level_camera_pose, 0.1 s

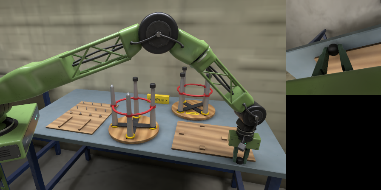R 401 590 679, 0 100 0, -96 0 29, 28. Base. Camera 584, -1 37 93, 100 2 0
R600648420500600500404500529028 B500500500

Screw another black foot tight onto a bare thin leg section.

R600645420500600500404500529000
